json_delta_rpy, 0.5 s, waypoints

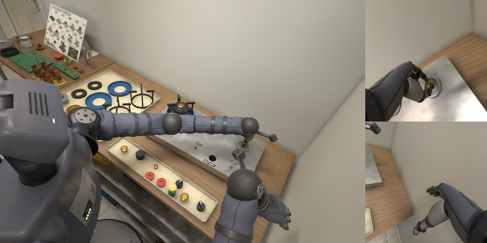R 608 -59 273, 0 0 -100, 100 0 0, 96, tips 15 -12 123, 21 106 124, 4 106 125, -13 107 122, -28 104 102. L 734 352 96, -1 0 -100, -52 -85 1, 9, tips 14 -31 124, 16 -66 125, 7 -45 63, -10 -43 56, -22 -41 51. Base. Camera 323 -285 871, 10 70 -71, 99 -6 9

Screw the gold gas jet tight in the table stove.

{"right": {"position": {"x": -0.2, "y": -0.1, "z": 0.1}}, "left": {"position": {"x": -0.5, "y": 1.0, "z": 4.9}, "rotation": {"roll": 0.1, "pitch": 0.1, "yaw": 0.0}, "grip": 0.13, "thumb": {"thumb_x": 1.0, "thumb_y": 3.0, "thumb_z": 0.0}, "index": {"index_x": -1.0, "index_y": 0.0, "index_z": 0.0}, "middle": {"middle_x": -0.5, "middle_y": 0.8, "middle_z": 8.2}, "ring": {"ring_x": 0.0, "ring_y": 1.7, "ring_z": 5.2}, "little": {"little_x": 1.0, "little_y": 1.6, "little_z": 4.6}}}
